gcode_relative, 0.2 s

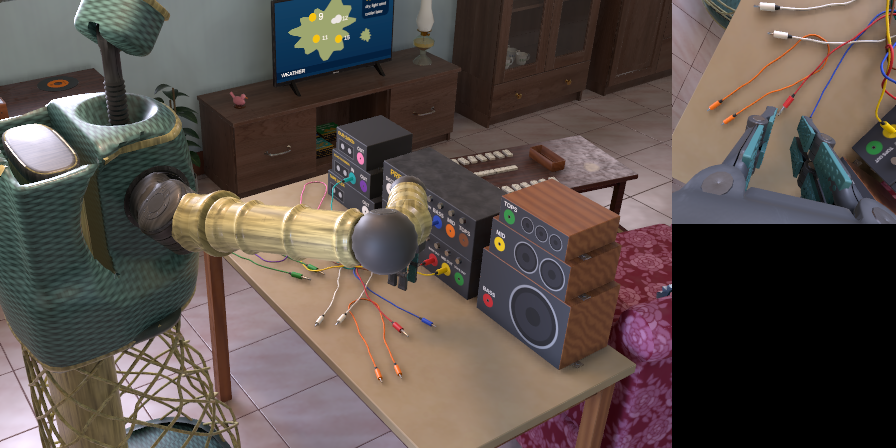R 576 -368 174, 0 1 -100, 95 32 0, 30. Base. Camera -527 -1670 1350, 49 70 -52, 83 -56 1

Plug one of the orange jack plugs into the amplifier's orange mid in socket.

G91 G1 X-30.3 Y-28.7 Z-33.4 A-0.2 B-0.1 C-14.9 S30.0
